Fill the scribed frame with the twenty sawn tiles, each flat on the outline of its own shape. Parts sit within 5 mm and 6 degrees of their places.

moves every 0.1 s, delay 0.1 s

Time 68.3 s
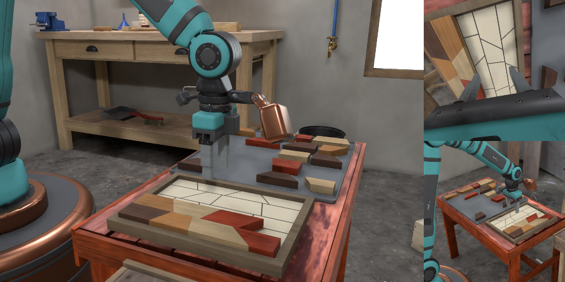C517 R503573425500600499542501591063

R480500587
R480504584
R481508578
R484515564
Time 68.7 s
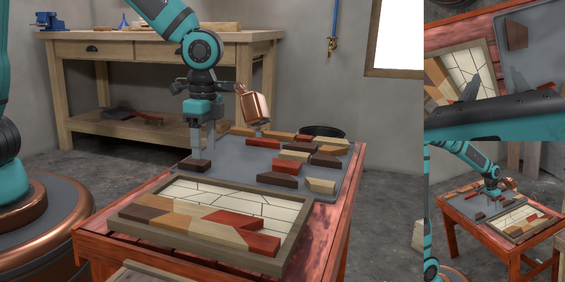C517 R496573453500600499542501591063

R489520547
R493521527
R497517513
R498510504501501500500
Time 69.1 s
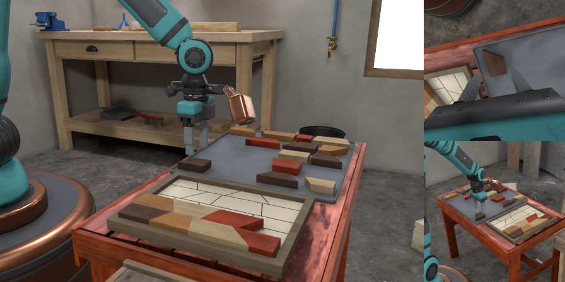C517 R492578470500600499542501591063

hold
hold
hold
R499499499
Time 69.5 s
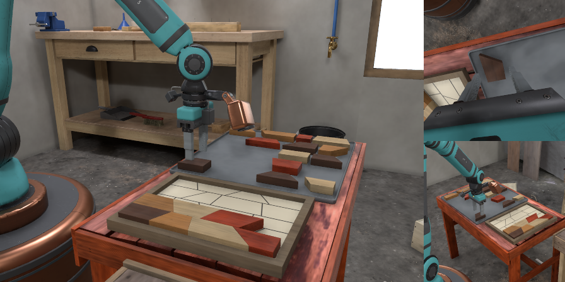C517 R492581472500600500543500590063

hold
R499499498
R499499498
hold
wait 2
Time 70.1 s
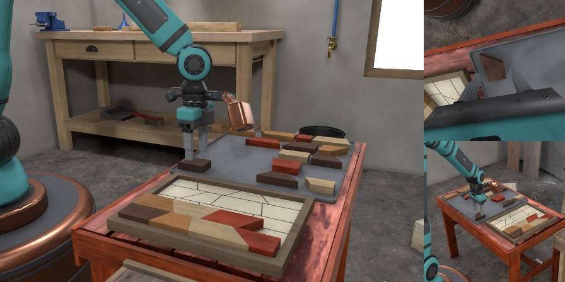C517 R491581471500600500543500590063

R499505500
R499511500
R499514500
R499512500500500500489
R499507500
